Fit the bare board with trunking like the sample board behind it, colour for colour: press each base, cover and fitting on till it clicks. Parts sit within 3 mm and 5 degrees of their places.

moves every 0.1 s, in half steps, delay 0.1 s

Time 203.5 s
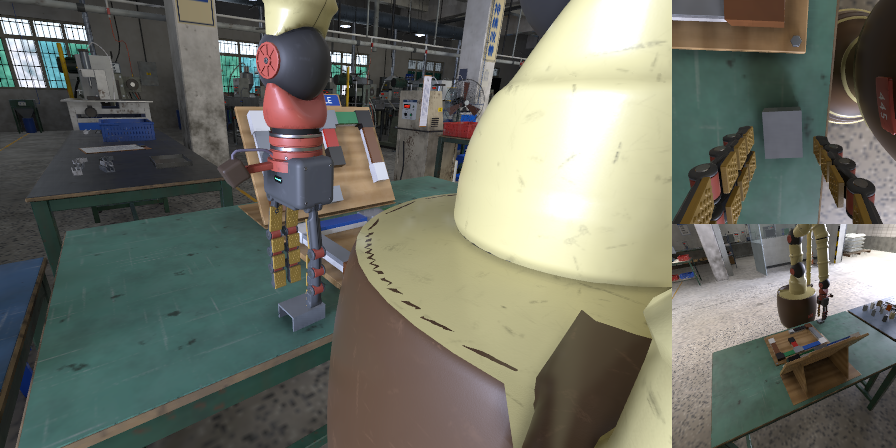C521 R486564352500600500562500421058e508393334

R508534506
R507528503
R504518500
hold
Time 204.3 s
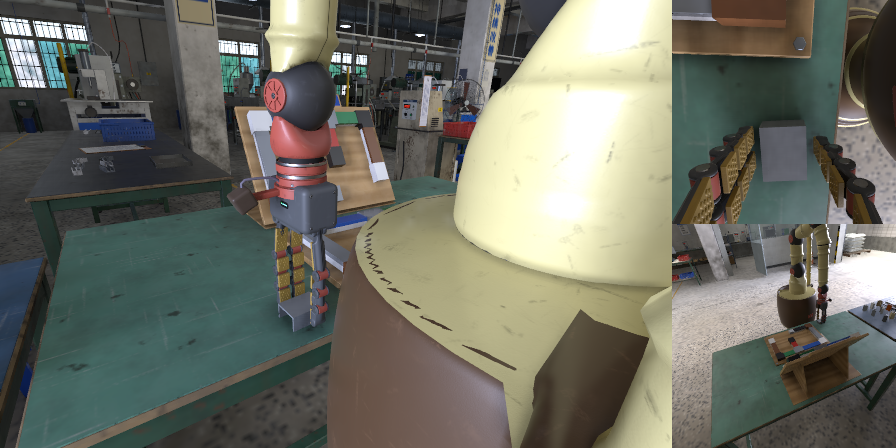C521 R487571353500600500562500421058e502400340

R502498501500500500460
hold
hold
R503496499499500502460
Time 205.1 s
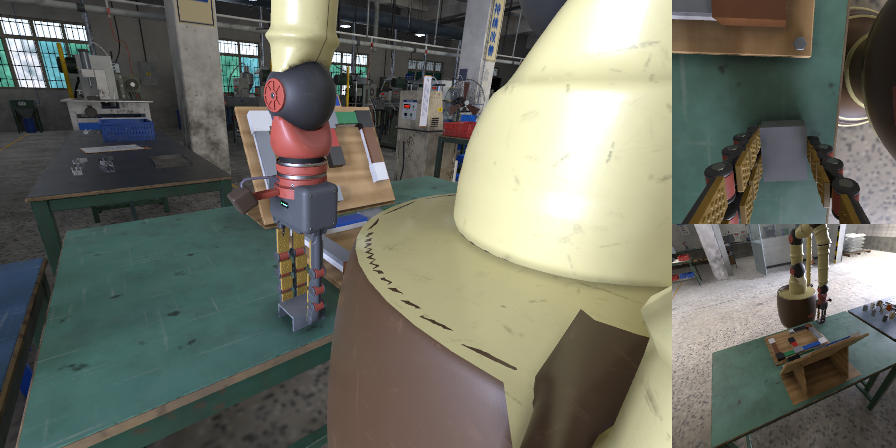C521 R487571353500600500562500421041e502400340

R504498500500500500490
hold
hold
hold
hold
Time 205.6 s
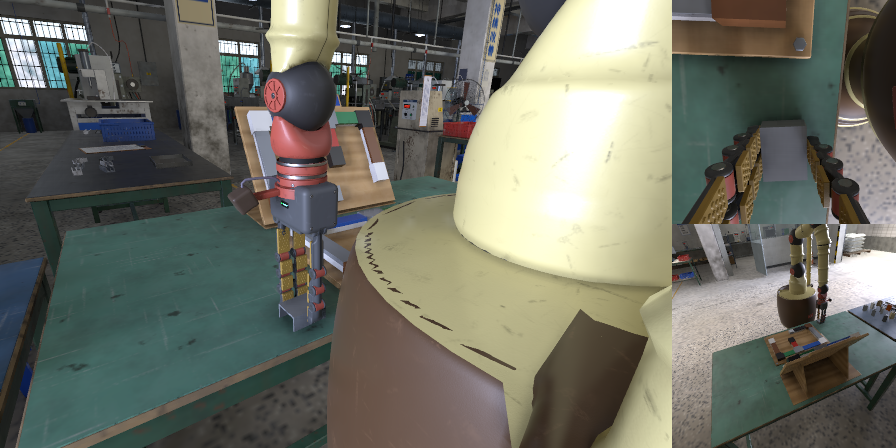C521 R487571353500600500562500421041e502400340

hold
hold
R502498501
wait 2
R504486502
R504468502
R511440505e547458467
R518422513e566448458
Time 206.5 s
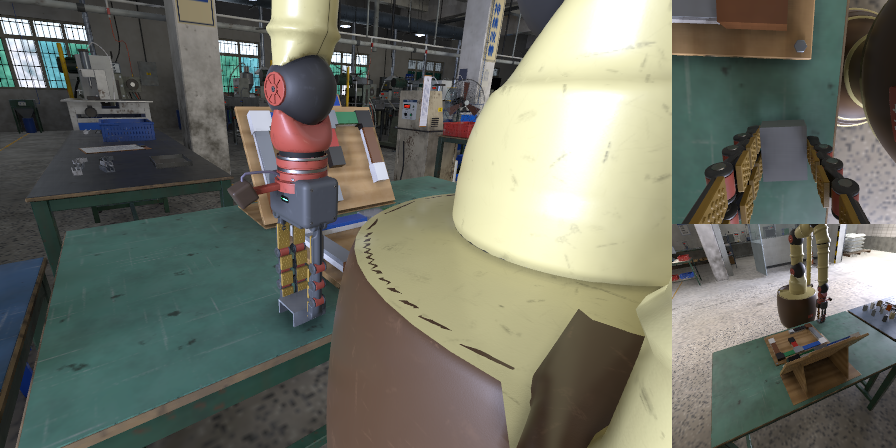C521 R487569353500600500562500421041e504397338

R541436530
R563464550500502500500
R580486564499504497500
R588494572502504496500
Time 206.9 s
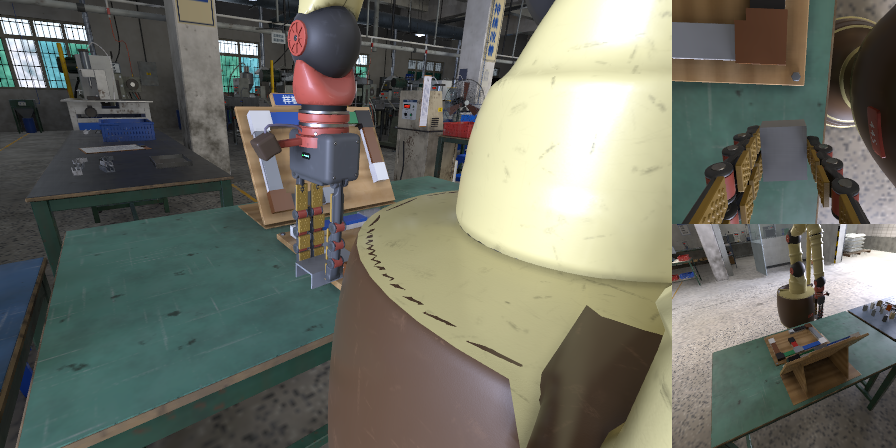C521 R495556359498600500562501421041e518389333

R593498575502504496500
R597498572502504496500
R598498573502504496500
R597500572502504496500
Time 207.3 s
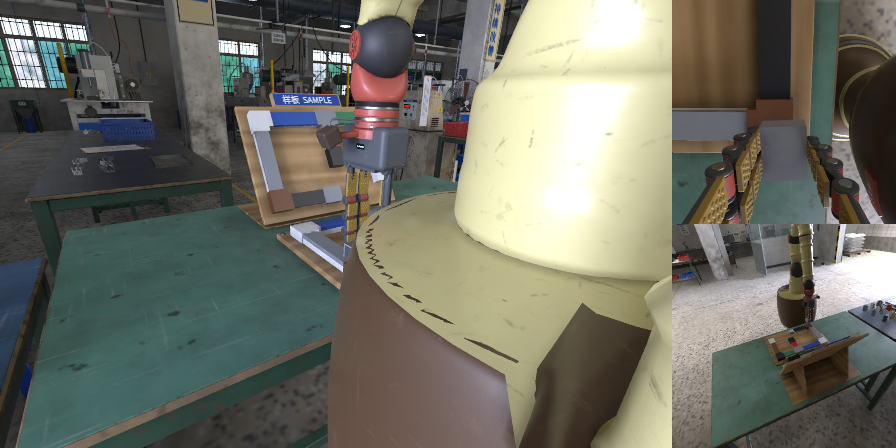C521 R513556375498600499559500419041e528389341

R595504571502504496500
R593508570502504496500
R585512564
R571514556502502496500
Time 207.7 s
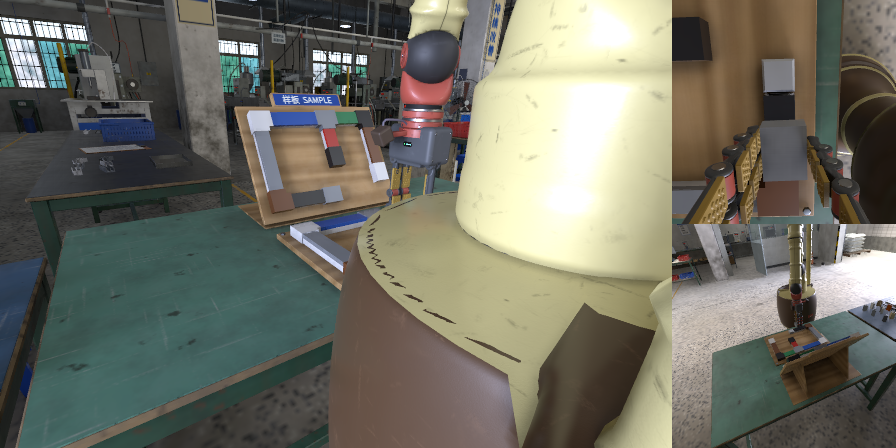C521 R533557390498600499556500417041e537391350

R546514535502502496500
R524514516
R508512502
R503508499
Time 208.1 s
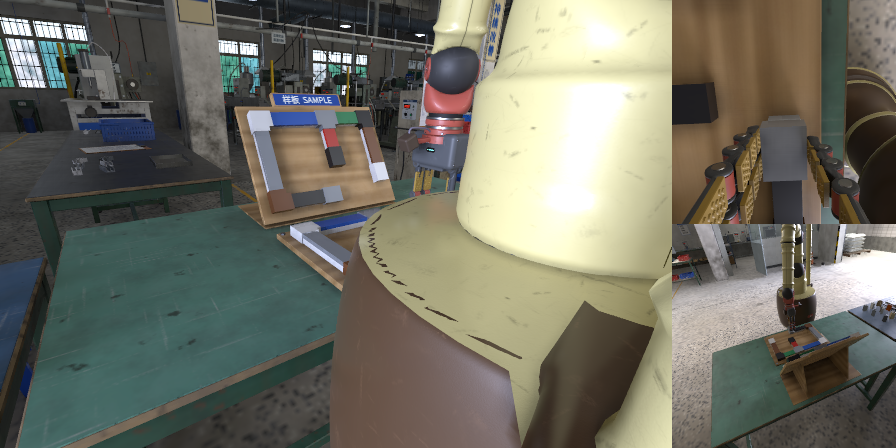C521 R543561398499600499555500417041e542395357

R501504498
hold
hold
hold
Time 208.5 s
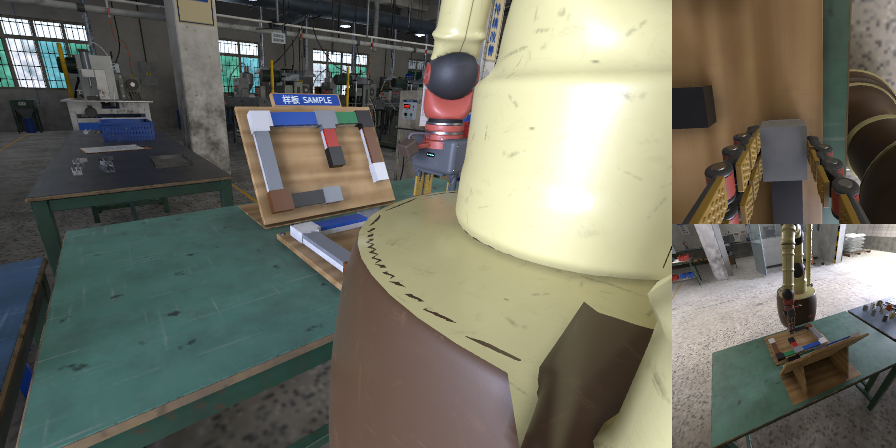C521 R544562398500600500555500417041e542396358

hold
hold
R499498497
R497496496
R498496495
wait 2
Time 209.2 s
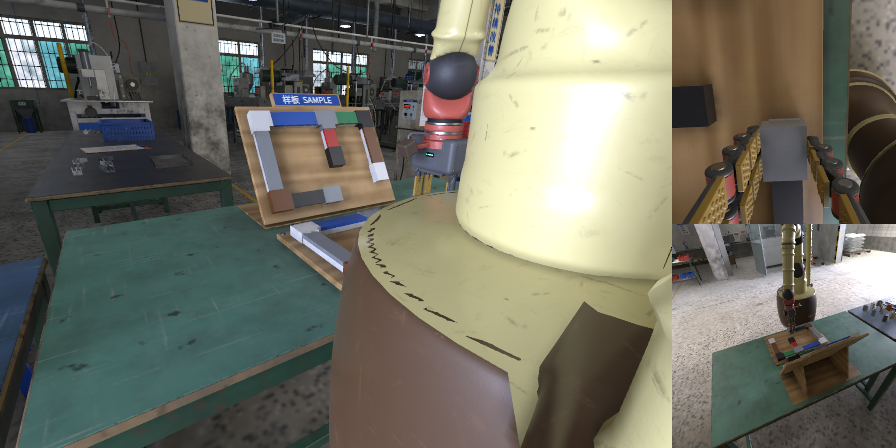C521 R543562398500600500555500417041e542396358

hold
R501498498
R499500497
R499502497
R499504497
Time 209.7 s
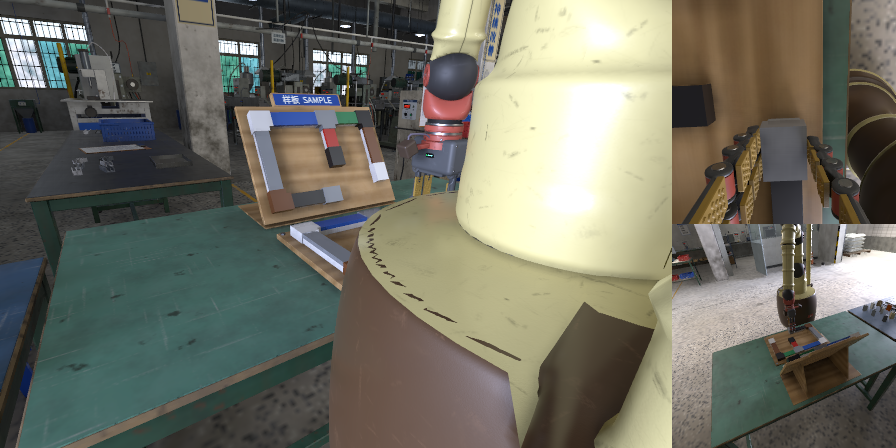C521 R543563398500600500555500417041e542396359

R501506498
R502506496
hold
R499498497
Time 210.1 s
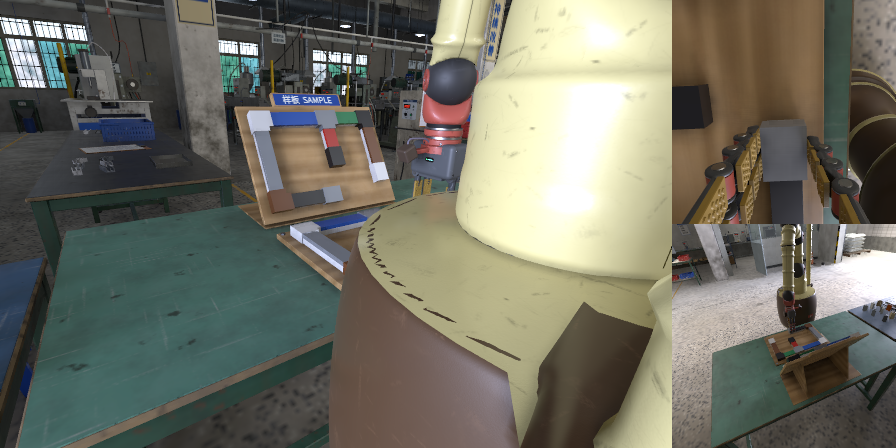C521 R543564398500600500555500417041e542398360

hold
hold
R501508498
R501516498
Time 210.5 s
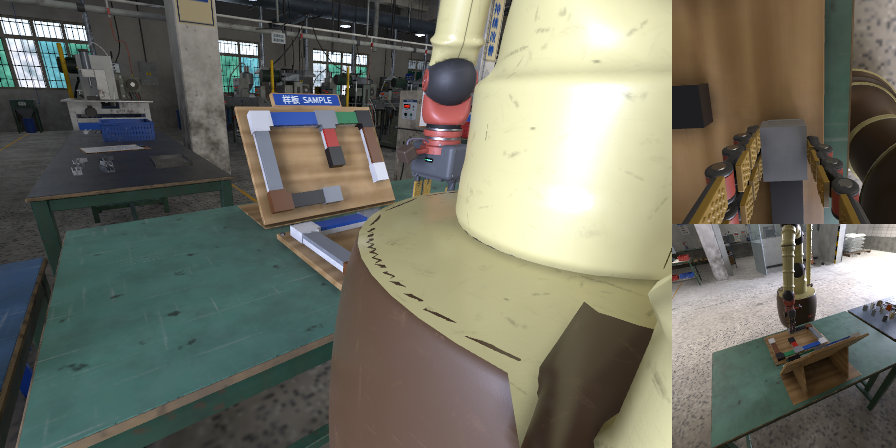C521 R543565398500600500555500417041e542398360

R501520498
R501518498
R500516496
R501516498
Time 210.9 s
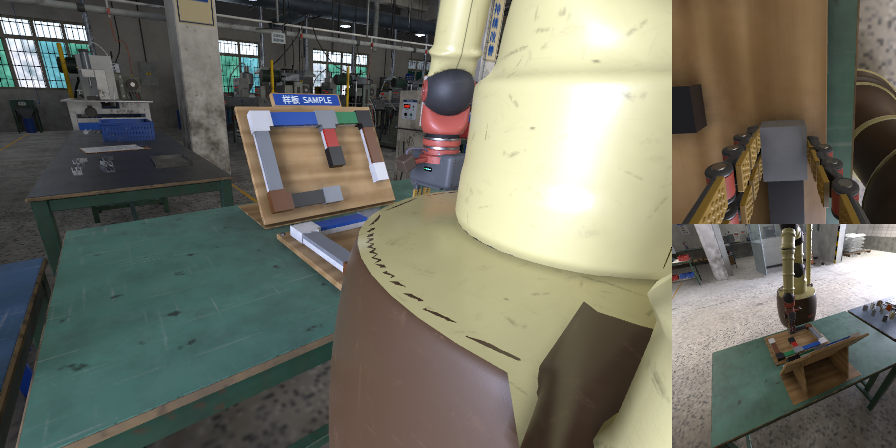C521 R543568398500600500555500417041e542400363

R501518498
R502520496
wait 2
R501510498
R501502498500500500516
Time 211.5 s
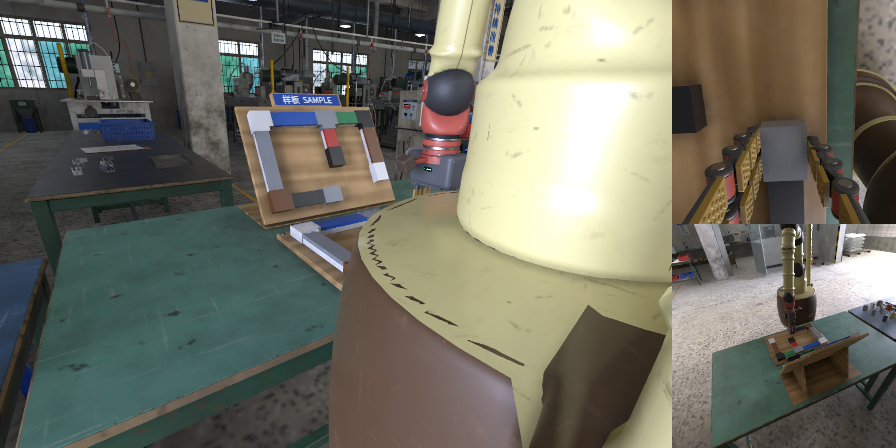C521 R543568398500600500555500417041e542401364

R501500498
hold
hold
hold
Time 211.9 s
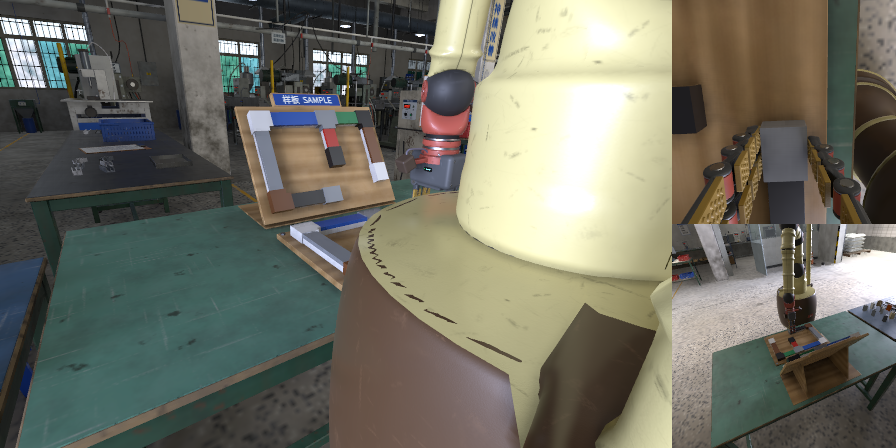C521 R543569398500600500555500417045e542401363

hold
hold
hold
hold
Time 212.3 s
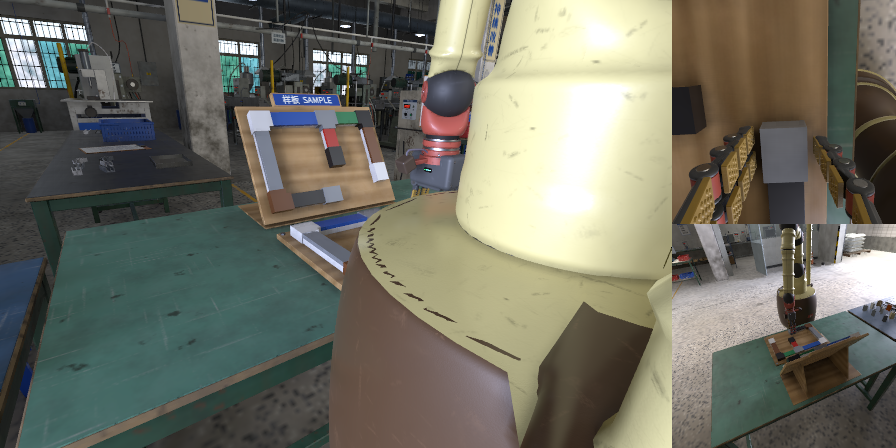C521 R543569398500600500555500417057e542401363

R501490498
R501480498
R501454498
R499426497
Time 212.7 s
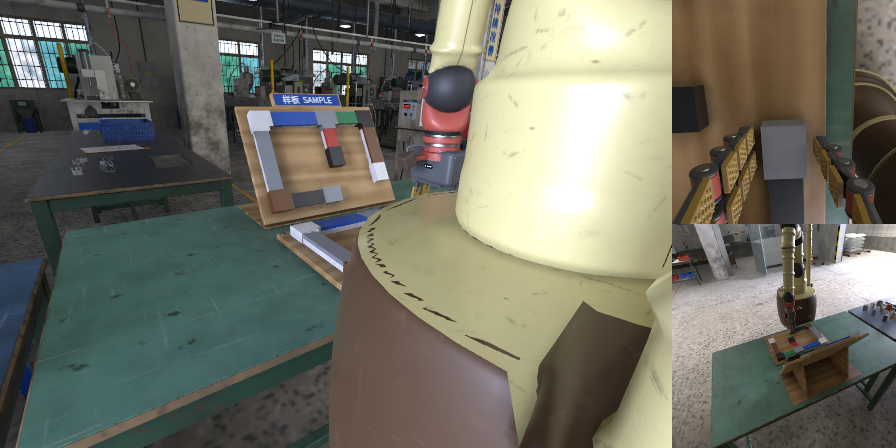C521 R543566398500600500555500417057e542400362

R499398497
R502386496
R501394498
R501414498
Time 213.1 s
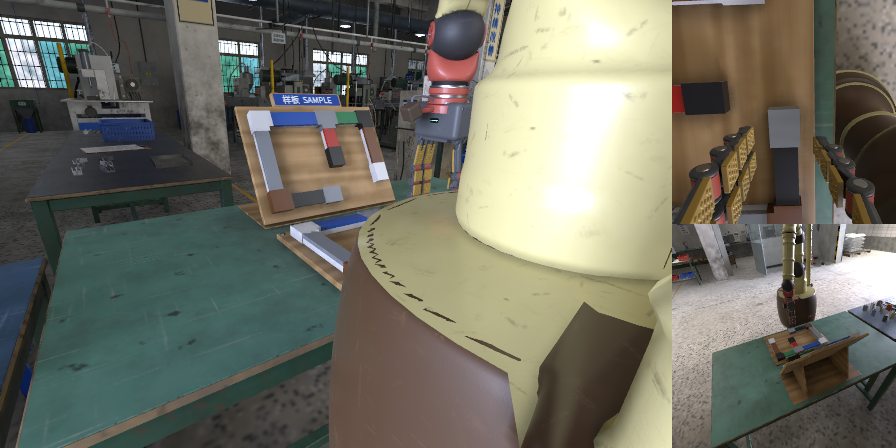C521 R543545398500600501555501417057e542387346

R500444500
R500472500
R501490498
hold
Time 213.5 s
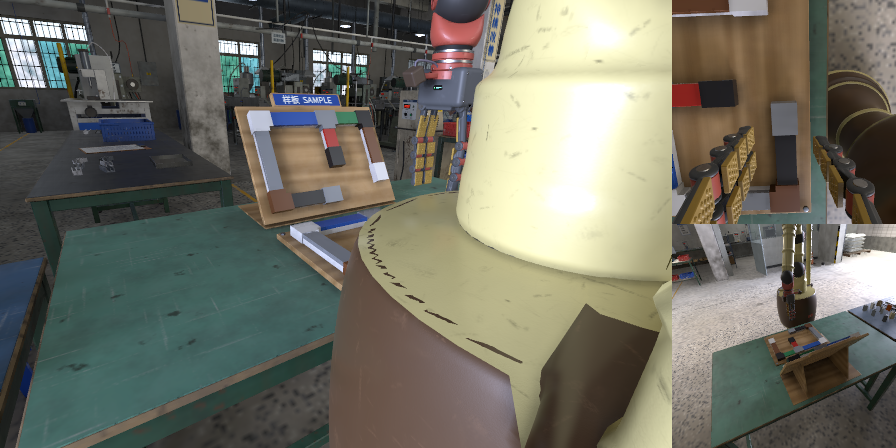C521 R543535398500600500555500417057e542382336

hold
hold
hold
hold
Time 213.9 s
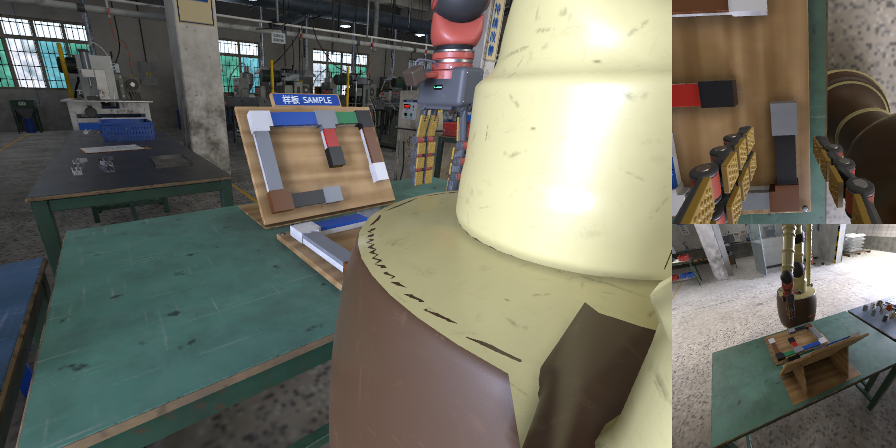C521 R543535398500600500555500417057e542382336

hold
hold
hold
hold
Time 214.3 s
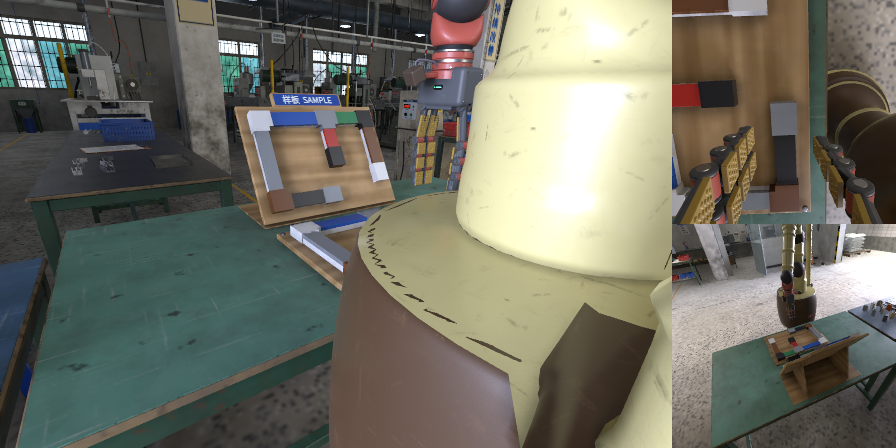C521 R543535398500600500555500417057e542382336

done
